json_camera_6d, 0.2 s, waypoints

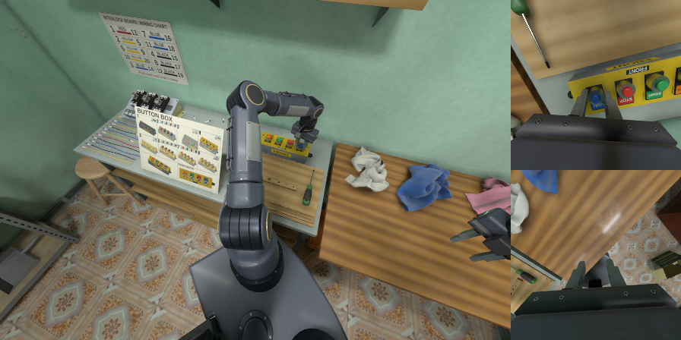R 535 196 465, 0 57 82, 44 74 -51, 39. L 220 -116 898, 0 57 82, -77 -52 36, 29. Base. Head 60 55. Camera 1531, 0 -57 -82
{"right": {"position": [0.535, 0.196, 0.465], "rotation": [0.899, -0.360, 0.248, 0.437, 0.741, -0.510], "gripper": 0.039}, "left": {"position": [0.220, -0.116, 0.898], "rotation": [-0.638, 0.635, -0.436, -0.770, -0.524, 0.364], "gripper": 0.029}, "base": [0.000, 0.000, 0.000], "head": [1.043, 0.964]}

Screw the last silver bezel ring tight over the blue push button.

{"right": {"position": [0.535, 0.196, 0.465], "rotation": [0.899, -0.360, 0.248, 0.437, 0.741, -0.510], "gripper": 0.039}, "left": {"position": [0.220, -0.115, 0.898], "rotation": [-0.668, 0.613, -0.422, -0.744, -0.548, 0.381], "gripper": 0.000}, "base": [0.000, 0.000, 0.000], "head": [1.043, 0.964]}
